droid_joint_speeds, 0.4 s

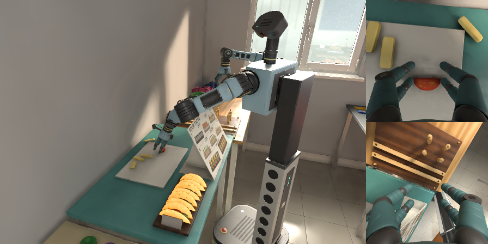R joints 91 52 -81 108 -86 99 8, 454 -200 1147, 0 1 -100, -67 -74 0, 53, tips 19 -35 131, 19 35 131, -19 35 131, -19 -35 131. L joints 50 64 -83 96 -137 56 -11, 491 375 870, 34 19 -92, 49 -87 0, 46, tips 19 32 131, 19 -30 131, -19 -35 131, -19 36 131. Torso joints 824. Base. Camera -494 1212 1629, 62 -66 -42, -72 -69 1

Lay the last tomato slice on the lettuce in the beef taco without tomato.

[0.00, 0.00, 0.00, 0.00, 0.00, 0.00, 0.00, 0.52, 0.000, 0.000, 0.000, 0.000, 0.000, 0.000, 0.000, 0.000, 0.000, 0.000, 0.000, 0.000, -0.12, 0.17, 0.06, 0.13, -0.02, 0.21, 0.65, 0.59, 0.000, 0.000, 0.000, 0.000, 0.000, 0.000, 0.000, 0.000, 0.000, 0.000, 0.000, 0.000, 0.000, 0.000, 0.000, 0.000]
